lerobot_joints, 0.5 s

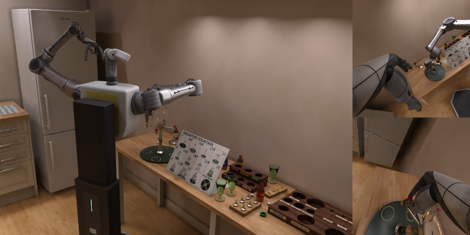R joints 87 39 -83 107 -121 58 -118, 539 53 1071, -3 0 -100, 82 58 -2, 3, tips 16 38 134, 17 64 135, 7 49 68, -11 47 60. L joints 15 106 50 115 138 -95 27, 343 354 1523, -9 -15 -98, -85 53 0, 99, tips 9 6 133, 26 -109 135, 7 -109 135, -11 -44 72. Torso joints 851. Base. Camera -1351 -1042 1782, 87 39 -30, 42 -91 3
{"right_j1.pos": 86.7, "right_j2.pos": 38.6, "right_j3.pos": -83.4, "right_j4.pos": 106.9, "right_j5.pos": -121.3, "right_j6.pos": 57.5, "right_j7.pos": -117.6, "right_grip.pos": 3, "right_thumb_x.pos": 16.5, "right_thumb_y.pos": 37.8, "right_thumb_z.pos": 133.8, "right_index_x.pos": 17.1, "right_index_y.pos": 64.4, "right_index_z.pos": 135.4, "right_middle_x.pos": 7.4, "right_middle_y.pos": 49.0, "right_middle_z.pos": 67.5, "right_ring_x.pos": -10.7, "right_ring_y.pos": 47.1, "right_ring_z.pos": 60.2, "left_j1.pos": 14.9, "left_j2.pos": 105.9, "left_j3.pos": 50.3, "left_j4.pos": 115.0, "left_j5.pos": 137.9, "left_j6.pos": -94.9, "left_j7.pos": 27.1, "left_grip.pos": 96, "left_thumb_x.pos": 9.3, "left_thumb_y.pos": 6.5, "left_thumb_z.pos": 133.4, "left_index_x.pos": 25.9, "left_index_y.pos": -109.0, "left_index_z.pos": 135.4, "left_middle_x.pos": 6.6, "left_middle_y.pos": -109.1, "left_middle_z.pos": 135.0, "left_ring_x.pos": -10.8, "left_ring_y.pos": -43.8, "left_ring_z.pos": 71.6, "t1.pos": 851.3, "forward.pos": 0.0, "left.pos": 0.0, "turn_left.pos": 0.0}

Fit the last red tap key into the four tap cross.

{"right_j1.pos": 85.0, "right_j2.pos": 38.0, "right_j3.pos": -84.1, "right_j4.pos": 106.3, "right_j5.pos": -122.8, "right_j6.pos": 56.4, "right_j7.pos": -117.3, "right_grip.pos": 0, "right_thumb_x.pos": 18.5, "right_thumb_y.pos": 69.8, "right_thumb_z.pos": 118.8, "right_index_x.pos": 23.8, "right_index_y.pos": 30.1, "right_index_z.pos": 117.9, "right_middle_x.pos": 7.3, "right_middle_y.pos": 48.1, "right_middle_z.pos": 68.0, "right_ring_x.pos": -10.7, "right_ring_y.pos": 47.2, "right_ring_z.pos": 60.2, "left_j1.pos": 14.9, "left_j2.pos": 106.0, "left_j3.pos": 50.3, "left_j4.pos": 115.0, "left_j5.pos": 137.9, "left_j6.pos": -94.8, "left_j7.pos": 27.1, "left_grip.pos": 96, "left_thumb_x.pos": 8.8, "left_thumb_y.pos": 7.1, "left_thumb_z.pos": 133.4, "left_index_x.pos": 25.9, "left_index_y.pos": -109.0, "left_index_z.pos": 135.3, "left_middle_x.pos": 6.6, "left_middle_y.pos": -108.9, "left_middle_z.pos": 135.0, "left_ring_x.pos": -10.8, "left_ring_y.pos": -43.8, "left_ring_z.pos": 71.7, "t1.pos": 851.2, "forward.pos": 0.0, "left.pos": 0.0, "turn_left.pos": 0.0}
